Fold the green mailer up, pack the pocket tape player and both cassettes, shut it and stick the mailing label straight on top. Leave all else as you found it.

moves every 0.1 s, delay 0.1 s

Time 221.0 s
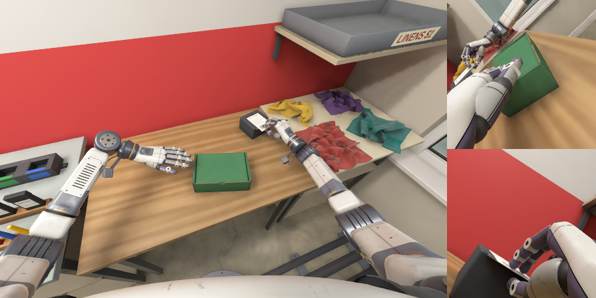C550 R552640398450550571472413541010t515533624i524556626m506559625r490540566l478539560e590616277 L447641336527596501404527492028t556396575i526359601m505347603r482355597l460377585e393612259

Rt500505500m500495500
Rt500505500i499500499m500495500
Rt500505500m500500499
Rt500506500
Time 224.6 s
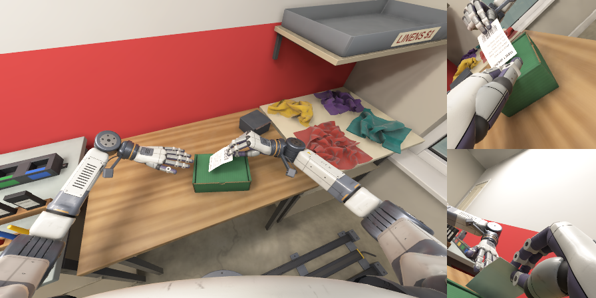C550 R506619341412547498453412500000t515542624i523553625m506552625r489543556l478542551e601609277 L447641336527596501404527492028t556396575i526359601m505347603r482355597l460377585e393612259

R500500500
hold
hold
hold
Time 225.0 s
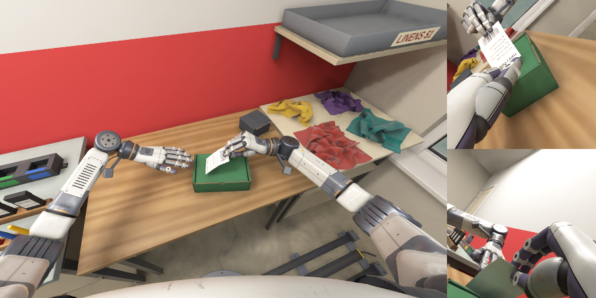C550 R504619341412547495454411498000t515542624i523553625m506552625r489543556l478542551e599609279 L447641336527596501404527492028t556396575i526359601m505347603r482355597l460377585e393612259

hold
R501500501 L500500500
hold
hold
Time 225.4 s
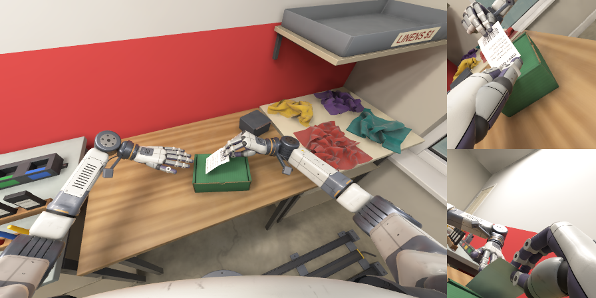C550 R504619341412547495453412498000t515542624i523553625m506552625r489543556l478542551e599609279 L447641336527596501404527492028t556396575i526359601m505347603r482355597l460377585e393612259

Ri498493497m499492496
hold
hold
R501504500 L506501500
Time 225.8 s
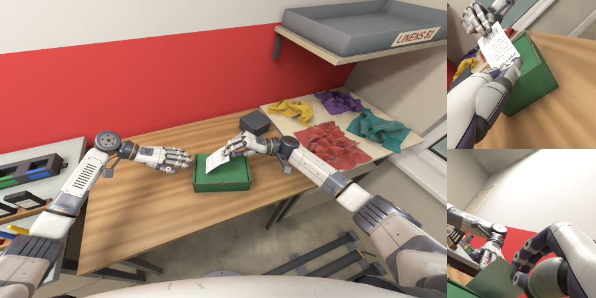C550 R504619341412547495453412498000t515542624i523553625m506552625r489543556l478542551e599609279 L447641336527596501404527492028t556396575i526359601m505347603r482355597l460377585e393612259

R502510500500501500500 L515503500
R504515500500501499500 L522504500
R506516500500500498500 L524504500
R507515501500500497500 L523504500
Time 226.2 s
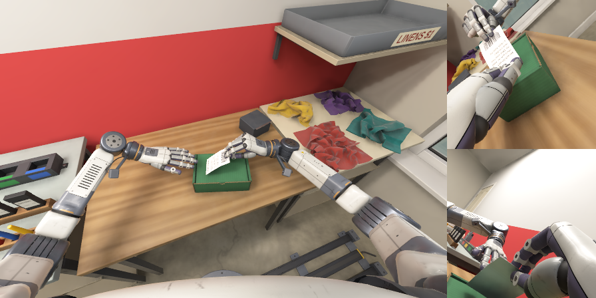C550 R505623341412547496453412498000t515542624i523553625m506552625r489543556l478542551e599610278 L452642336527596501404527492028t556396575i526359601m505347603r482355597l460377585e395613260

R507515501500500496500 L523505500
R508515501501500494500 L520509500500499500500
R508515500501500493500 L516514500
R508514500500500492500 L509517500
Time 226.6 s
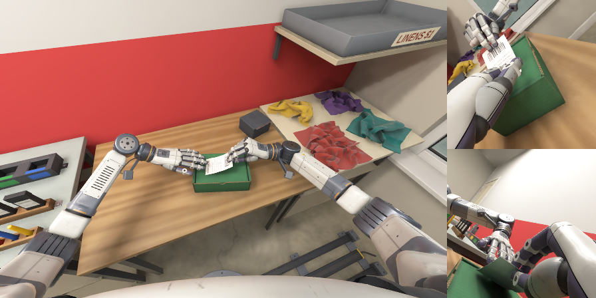C550 R508629342415552496448415498000t515542624i523553625m506552625r489543556l478542551e599609278 L461645336527596501404527492028t556396575i526359601m505347603r482355597l460377585e399616261

R507515500500500491500 L504517500
R505511501500500493500 L500516500
R502506500t501512495i499492497 L499515499
L499513499
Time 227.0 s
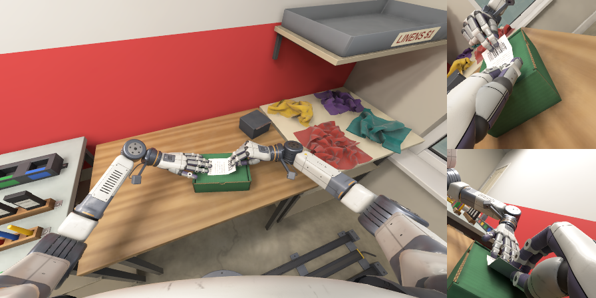C550 R511635342421561496439421498000t515542624i523553625m506552625r489543556l478542551e602607279 L464651336528596501404528491029t556396575i526358599m505346601r482355597l460377585e402618261

L499510500i501499498m499502503
Lr501503503
Lm499503504r501503504
Li501500499r500504505
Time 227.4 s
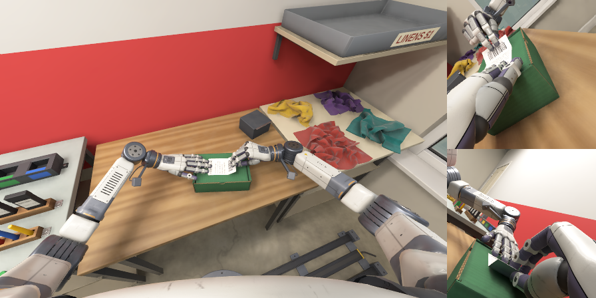C550 R511636342421561496439421498000t515541624i523552625m506552625r489543556l478542551e602607279 L463653337530595502405530492032t556396575i527355596m505343598r482353594l460377585e402619260

Rt501510496i499496498m500494497 Li501501500m499504504
Rt500503499i500499499m500498499 Li501500499m499505505
Rt500499500i500501500m500501500 Li501501500m499505506r500505505
Rt500497500i500504500m500504500 Li501500498m499506506r500505506
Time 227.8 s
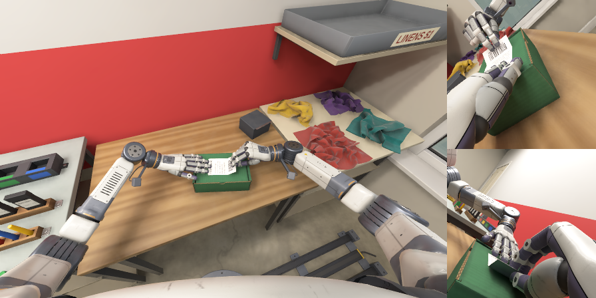C550 R511636342421561496439421498000t515541624i524552624m507552625r489543556l478542551e602607279 L463653337531595502405531492031t556396575i527356596m505344599r482353595l460377585e402619260

Rt500495500i500506500m500507500 Li501500498m499506506r500505506
Rt500487500i500512501m500513500r500499502l500499501 Li501499496m499506505r500505506
Rt500485500r500498506l501498505 Li501497495m499505504
Rt500486500i500507501r500498504l500498504 Li501497494m499505504r500505505
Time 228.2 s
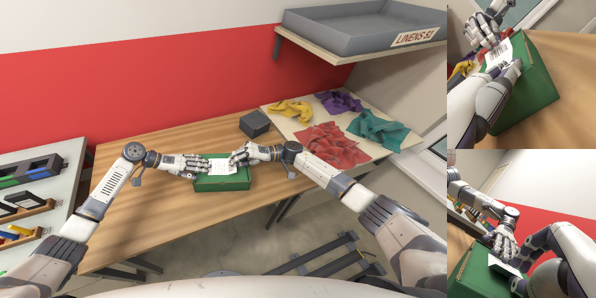C550 R511636342421561496439421498013t515534624i524561625m506562625r490543557l478541551e602607279 L464653337531595503405531492031t556396575i527355595m505344599r482354596l460377585e402619260

Rt500487500i500503500m500502500r500498507l501498506 Li500500499m499505504
Rt500487501 L499506499i499502504m499508507r500506507
R503502501t500487501r500499505l501500504 Li499502504m499510509r501507508
R503501501t500487502l501500502 Li499502504m499507508
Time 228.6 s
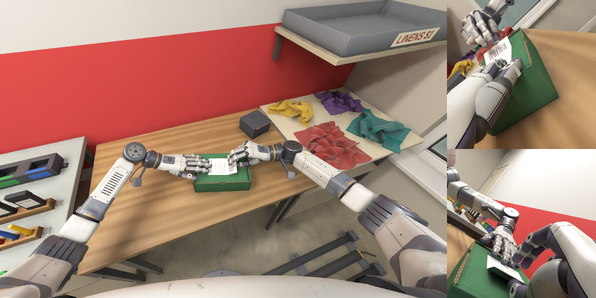C550 R511635342421561496439421498021t515530622i524566625m506566625r490540564l478539558e602607279 L464653337530595503405530492032t556396575i527354594m504345597r482353595l460377585e402619260

R503500501t500487502 Lm500507508r501508509
R503498501t500488502 Lm500507509r501508509
R504497501t500489502 Li500501501r501509509
R504496501 Lm500507509
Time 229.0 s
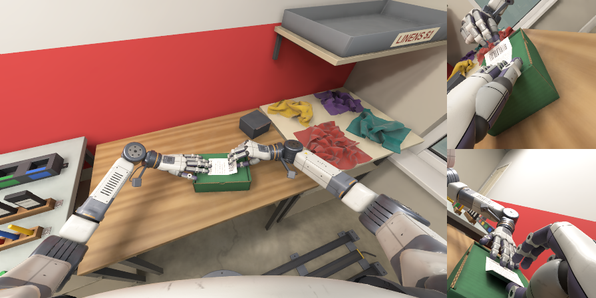C550 R511634342421561496439421498026t515525624i524566625m506566625r490540566l479539559e602607279 L464653337531595503405531492031t556396575i527355595m504345599r482354596l460377585e402619260

R505496502t500492502 Lm500508509r501509509
Rt500495501 Li500502501m500508509
Rt499497501 Li499502502m500506508
R503500501t499499500 Li499503502r501509509
